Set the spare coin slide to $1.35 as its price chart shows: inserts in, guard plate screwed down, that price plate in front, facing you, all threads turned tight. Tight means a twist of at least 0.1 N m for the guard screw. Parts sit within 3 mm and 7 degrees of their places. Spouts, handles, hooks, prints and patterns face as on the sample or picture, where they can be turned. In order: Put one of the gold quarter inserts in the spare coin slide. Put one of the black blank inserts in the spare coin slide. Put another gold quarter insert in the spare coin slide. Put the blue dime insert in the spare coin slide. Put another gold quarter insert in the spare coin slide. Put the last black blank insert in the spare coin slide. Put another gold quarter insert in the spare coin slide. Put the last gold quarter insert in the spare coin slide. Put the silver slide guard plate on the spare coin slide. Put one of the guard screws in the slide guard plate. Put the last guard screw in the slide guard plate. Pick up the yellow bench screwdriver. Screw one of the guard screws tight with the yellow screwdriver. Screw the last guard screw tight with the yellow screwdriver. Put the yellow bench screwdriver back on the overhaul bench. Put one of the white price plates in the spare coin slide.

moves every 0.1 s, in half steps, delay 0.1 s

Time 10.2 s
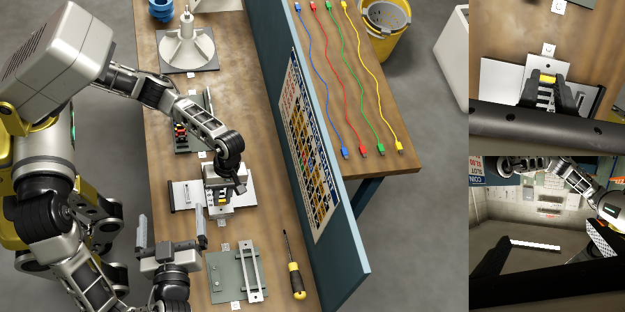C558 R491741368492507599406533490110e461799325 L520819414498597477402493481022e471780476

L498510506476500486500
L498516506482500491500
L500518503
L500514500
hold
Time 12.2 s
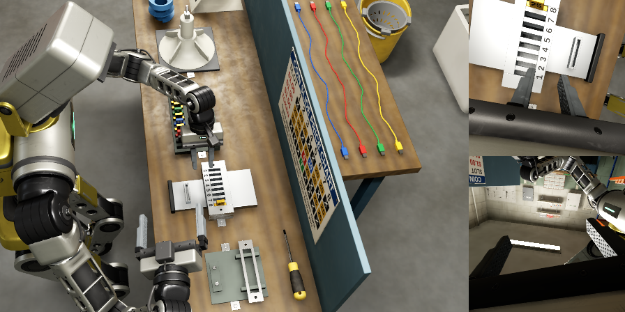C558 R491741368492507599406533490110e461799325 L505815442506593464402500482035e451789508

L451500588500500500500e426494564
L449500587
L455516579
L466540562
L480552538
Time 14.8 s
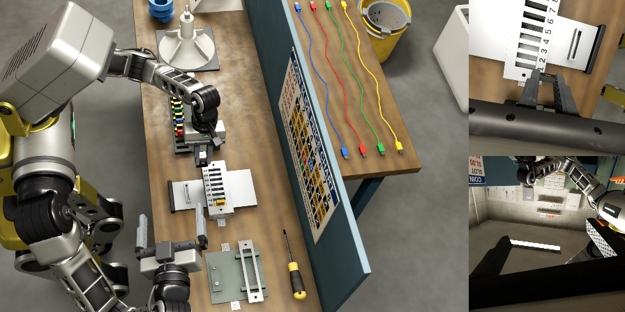C558 R491740368492507599406533490110e461799325 L507814439500596472402495482021e457786504

L555502408508498503500
L545508421506500502500
L530518442
L516520467500500500500
L507510488
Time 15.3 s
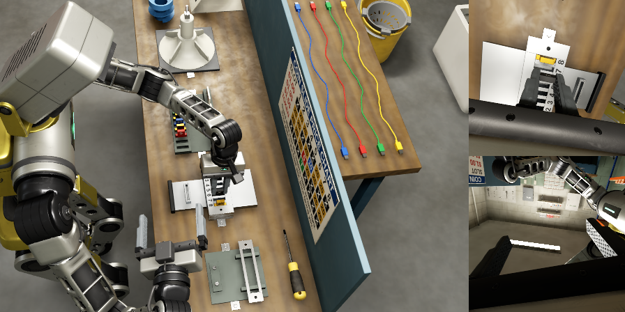C558 R491741368492507599406533490110e461799325 L518816419497598478402493482021e470779482

L502502497
hold
hold
L499506502
L498510499
L502510497502500501500
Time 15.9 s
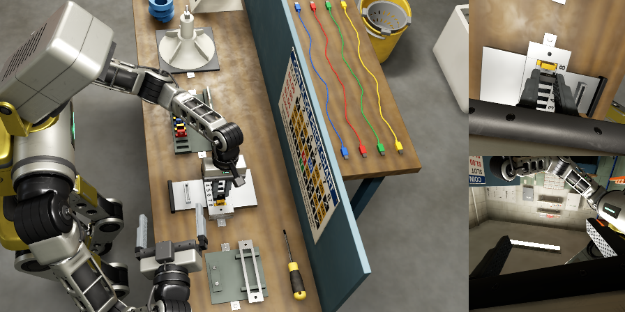C558 R491741368492507599406533490110e461799325 L519817418497597478402493481021e470779480

L507504495500500500500
L505506497497500495500
L500508500492500491500
L499510504483500486500
L498512506476500486500e465540538
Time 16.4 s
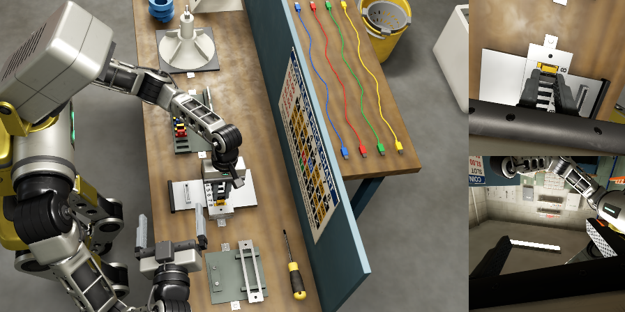C558 R491741368492507599406533490110e461799325 L519819418500597476402495482021e469781481

L498516506482500491500
L498518503
L499514502
hold
hold
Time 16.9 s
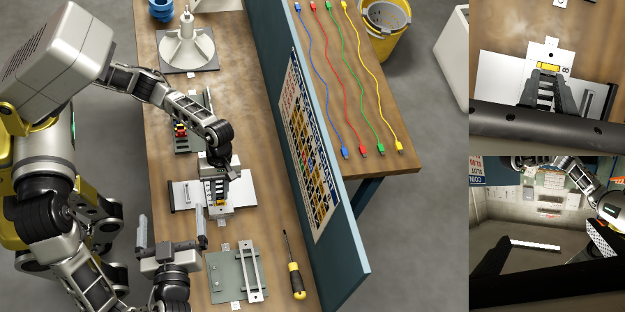C558 R491741368492507599406533490110e461799325 L519822419506593464402500482021e464787486

hold
L500502500502500501513
hold
hold
hold
L498484506
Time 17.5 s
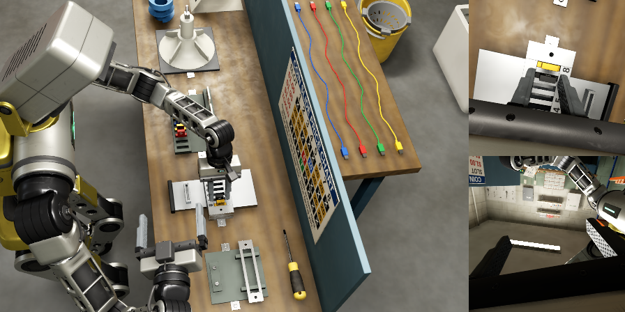C558 R491741368492507599406533490110e461799325 L519823419506593465402499482034e464787486

L494458518
L481452544
L464472571
L451494591e451516578
L449500597e440516580
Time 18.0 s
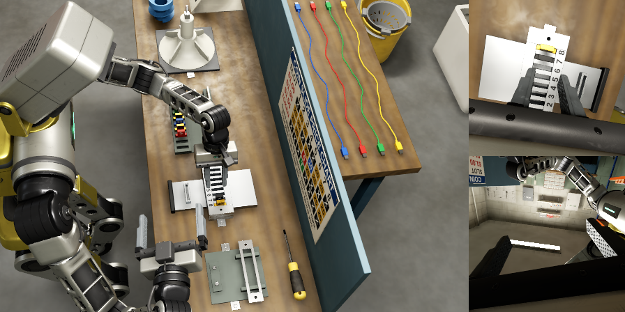C558 R491741368492507599406533490110e461799325 L515815428506593465402500482034e462786495

L449500597
L449502597
L449502597
L448502594
L448500594
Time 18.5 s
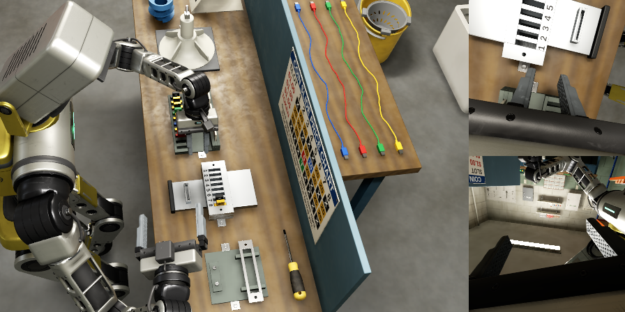C558 R491741368492507599406533490110e461799325 L501815454506593464402500482034e444787516

L449500597
L455514589
L463536573e429484535
L476550547
L490552523
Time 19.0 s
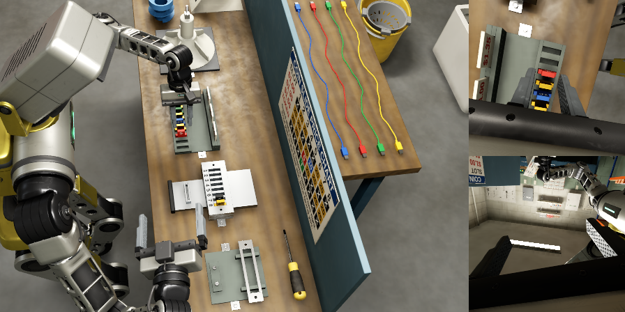C558 R491741368492507599406533490110e461799325 L489819477506593464402500482034e423781532

L498540506
L501520498
hold
hold
hold
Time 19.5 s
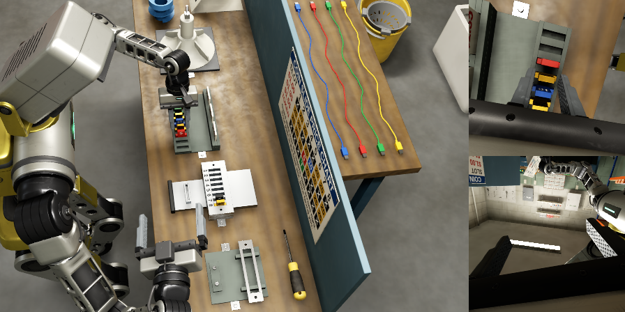C558 R491741368492507599406533490110e461799325 L487827480506593465402499482034e420782532

L500500500501500498466
hold
hold
hold
L500482500
L502450501499500502500
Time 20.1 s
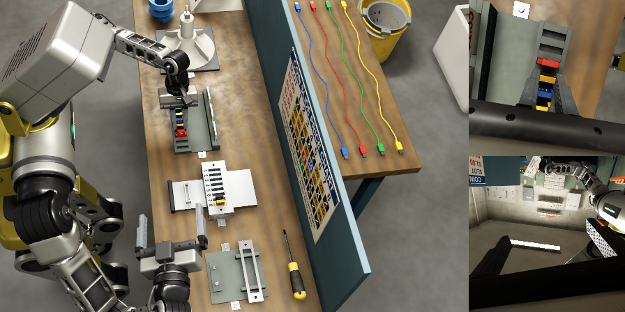C558 R491741368492507599406533490110e461799325 L487827480507593465402500482022e420782532

L507430491
L518430471502500501500
L531450445505500504500
L542478424506500505500
L549498412506500505500
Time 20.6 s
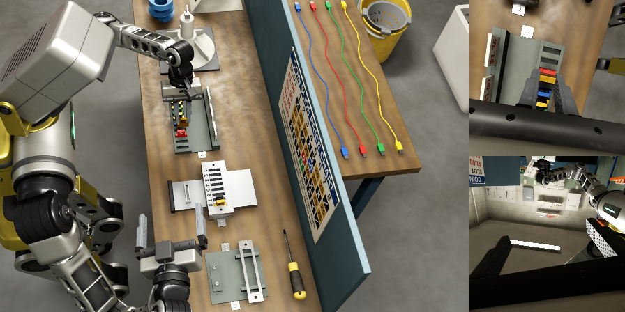C558 R491741368492507599406533490110e461799325 L491812474505594466402499482022e430781530

L550504407506500505500
L550504407505500504500
L550504407506500502500e577508418
L549504409508500503500e571502413
L550504407508498503500
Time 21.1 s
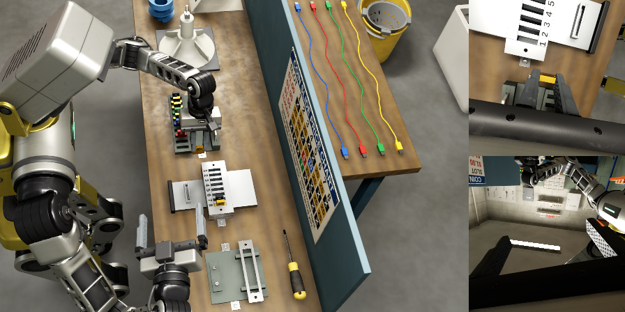C558 R491741368492507599406533490110e461799325 L504813450500596472402495482022e453784510

L549504409506498502500
L548504410505500504500
L539510424503500502500
L528518445503500500500
L514518470
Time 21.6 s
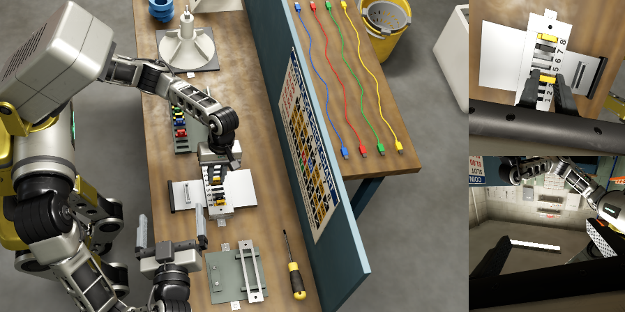C558 R491741368492507599406533490110e461799325 L516814426496597478402492481022e468780487

L504508488500500500500
hold
hold
L500506500502500501500
L501510498
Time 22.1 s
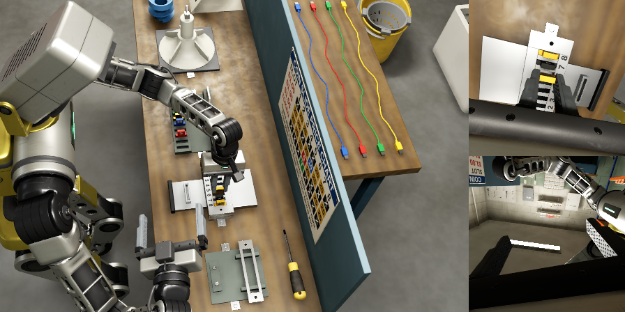C558 R491741368492507599406533490110e461799325 L518817422497598478402493481022e470779483

L504508495503500500500
L505504497501500498500
L504504498498500496500
L500504500492500491500
L498508503481500488500
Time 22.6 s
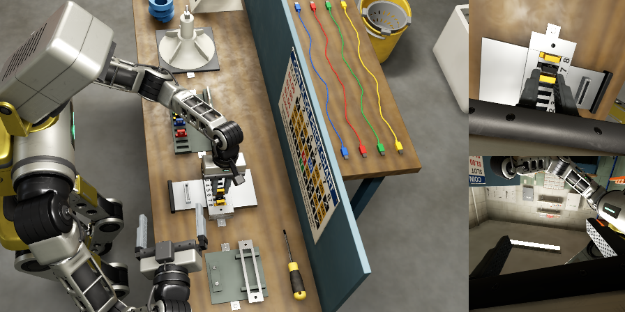C558 R491741368492507599406533490110e461799325 L519818422497598480402493481022e470780482

L496512505476500486500
L496516505482500491500
L498518503
L500512500
L500506500
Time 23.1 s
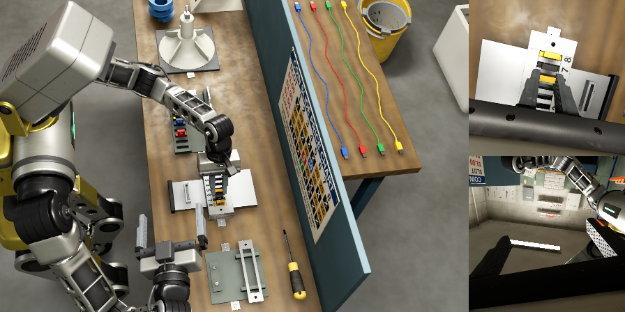C558 R491741368492507599406533490110e461799325 L518822423506594466402499482022e464786490

hold
hold
L499502502500502500513
hold
L500500500500500500500
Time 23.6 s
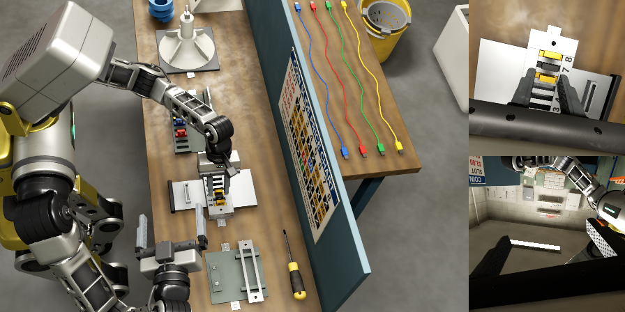C558 R491741368492507599406533490110e461799325 L518823423505594466402499482035e464786490

hold
L498484506e499502502
L494458518
L481452544
L465472574
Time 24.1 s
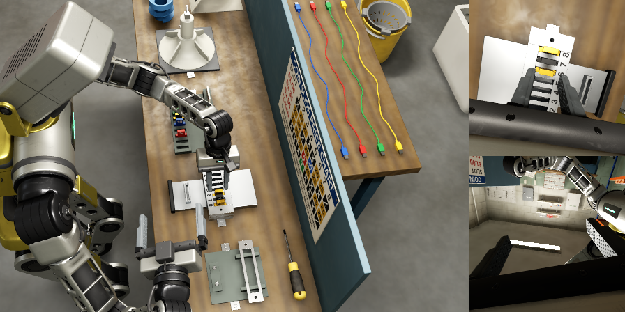C558 R491741368492507599406533490110e461799325 L517817425506594466402500482035e464786491

L451494594
L448500599
L449502597e432506576
L449502597
L450502598
